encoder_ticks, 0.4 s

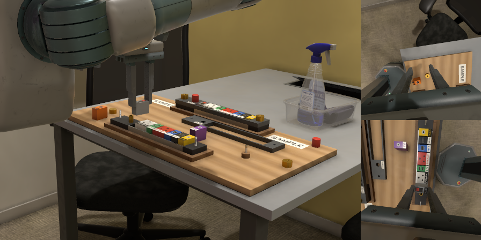R joints 100 -4 -101 101 -82 76 11, 449 153 116, 0 0 -100, -100 -3 0, 44. L joints 92 80 -85 122 94 -96 -42, 450 460 165, 0 0 -100, 99 11 0, 56. Torso joints 620. Camera -299 -988 497, 59 75 -30, 79 -61 2
3185,2000,893,3196,1111,2917,2177,44,3089,2958,1085,3433,3113,958,1574,56,620

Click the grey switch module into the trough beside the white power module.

3167,1989,884,3191,1092,2907,2137,34,3089,2959,1085,3433,3113,958,1574,56,620
